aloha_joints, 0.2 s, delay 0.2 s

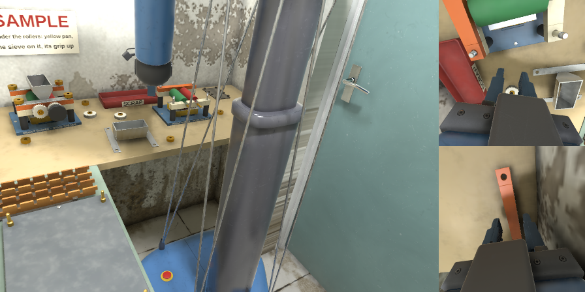R joints 32 -4 95 0 -92 -33, 362 -393 45, 0 1 -100, 1 -100 -1, 40. L joints -20 3 99 0 -102 -92, 431 83 107, 0 0 -100, -92 38 0, 29. Torso joints 797. Base. Camera -634 500 572, 70 -50 -51, -52 -85 12
[-0.357, 0.055, 1.722, 0.005, -1.780, -1.603, 0.31, 0.563, -0.063, 1.662, 0.005, -1.600, -0.568, 0.42, 0.797, 0.000, 0.000, 0.000]

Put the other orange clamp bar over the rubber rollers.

[-0.358, 0.053, 1.711, 0.002, -1.767, -1.607, 0.31, 0.562, -0.061, 1.649, 0.003, -1.587, -0.567, 0.42, 0.797, 0.000, 0.000, 0.000]
